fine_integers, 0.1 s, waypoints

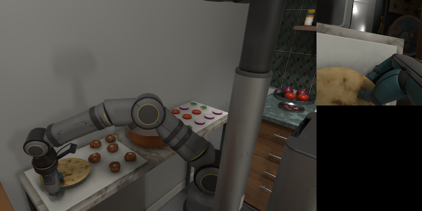R 448 295 39, 56 -46 -69, -53 44 -72, 4, tips 12 30 105, 17 46 105, 3 46 105. Base. Camera -183 494 586, 63 -67 -40, -72 -70 2
44782,29545,3912,-11172,23645,-10132,390,1209,2953,10476,1688,4634,10496,315,4573,10505,0,0,0

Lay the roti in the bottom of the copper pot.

44802,29613,5874,-10750,22779,-11278,0,1422,4473,9980,1679,3793,10218,343,4228,10338,80,46,11
